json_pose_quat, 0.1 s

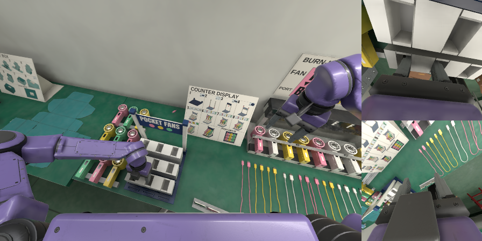R 358 -330 373, 0 0 -100, -71 -71 0, 64. L 279 183 70, -23 6 -97, -26 -97 0, 50. Base. Head 0 54. Camera 123 0 761, 58 0 -81, 0 -100 0
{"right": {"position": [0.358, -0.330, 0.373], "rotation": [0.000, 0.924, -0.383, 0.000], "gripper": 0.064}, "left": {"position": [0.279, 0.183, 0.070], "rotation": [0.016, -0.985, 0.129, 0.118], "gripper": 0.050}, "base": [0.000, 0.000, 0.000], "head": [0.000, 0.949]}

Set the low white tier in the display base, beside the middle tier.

{"right": {"position": [0.358, -0.331, 0.372]}, "left": {"position": [0.279, 0.183, 0.068], "rotation": [0.015, -0.984, 0.129, 0.118], "gripper": 0.040}}
